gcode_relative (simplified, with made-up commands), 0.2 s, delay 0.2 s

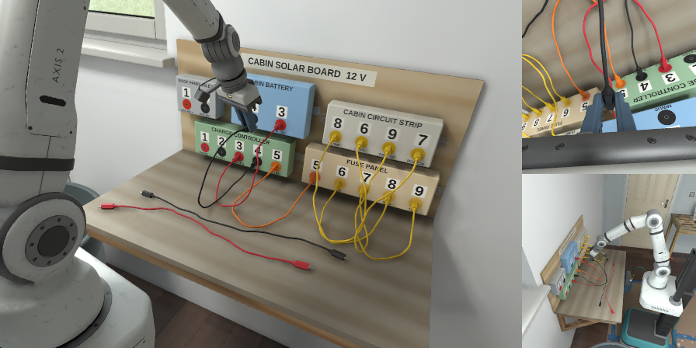R 612 37 236, 40 -10 -91, 24 97 0, 15. Camera -70 -435 547, 75 47 -48, 55 -83 6

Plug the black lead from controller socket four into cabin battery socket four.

G91 G1 X30.8 Y22.9 Z-4.6 A-0.2 B0.4 C6.1 S0.0
